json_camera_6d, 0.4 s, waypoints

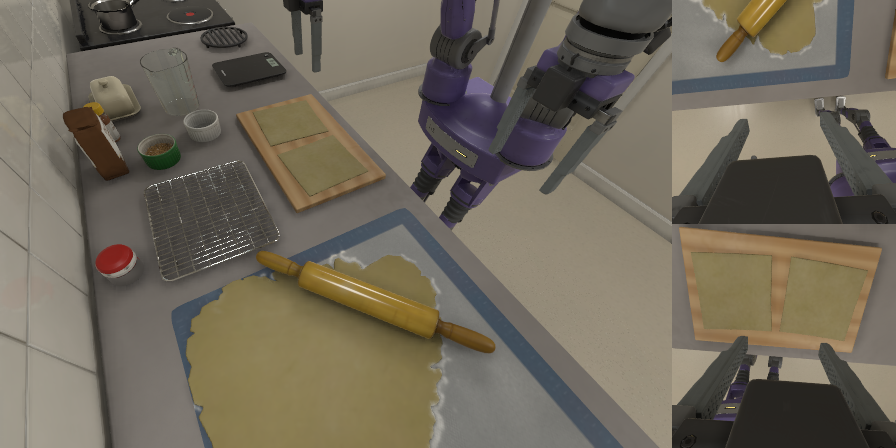R -65 -376 716, -3 62 79, -49 -70 52, 80. L 256 -83 437, -3 61 79, -49 -70 52, 80. Camera 567, 3 -61 -79
{"right": {"position": [-0.065, -0.376, 0.716], "rotation": [-0.872, 0.367, -0.324, -0.488, -0.698, 0.524], "gripper": 0.080}, "left": {"position": [0.256, -0.083, 0.437], "rotation": [-0.872, 0.368, -0.323, -0.488, -0.698, 0.523], "gripper": 0.080}}

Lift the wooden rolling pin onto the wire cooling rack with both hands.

{"right": {"position": [-0.066, -0.320, 0.685], "rotation": [-0.927, 0.235, -0.293, -0.373, -0.672, 0.640], "gripper": 0.080}, "left": {"position": [0.255, -0.049, 0.439], "rotation": [-0.928, 0.253, -0.274, -0.372, -0.693, 0.618], "gripper": 0.080}}
